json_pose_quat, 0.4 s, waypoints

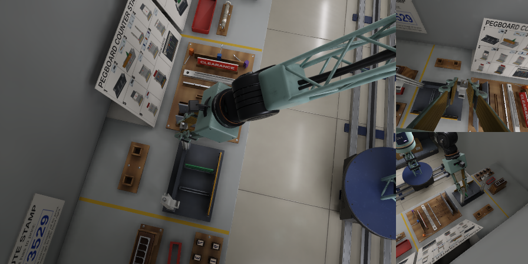R 1063 157 224, 48 1 -88, 0 -100 -1, 28. Camera 958 441 1096, 7 -31 -95, -98 -22 0
{"arm": {"position": [1.063, 0.157, 0.224], "rotation": [0.003, -0.969, -0.001, -0.247], "gripper": 0.028}}

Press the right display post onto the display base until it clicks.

{"arm": {"rotation": [0.003, -0.969, -0.001, -0.248], "gripper": 0.042}}
